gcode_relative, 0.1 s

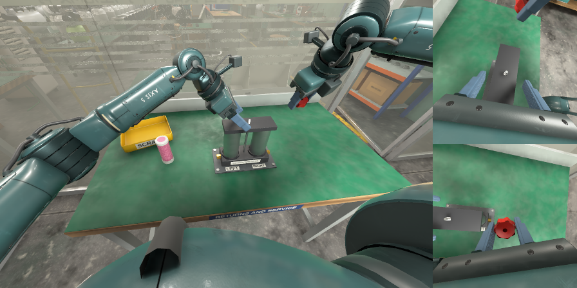R 445 -353 242, 41 -14 -90, 18 -96 23, 41. L 467 -189 197, -7 -67 -74, -99 11 0, 80. Base. Head -14 45. Camera 108 -20 470, 69 -17 -70, -24 -97 0

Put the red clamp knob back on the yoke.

T1 G91 G1 X2.5 Y19.5 Z-2.3 A1.2 B3.5 C0.0 S28.7
T2 G91 G1 X3.3 Y20.6 Z-0.2 A0.3 B0.1 C3.3 S79.8
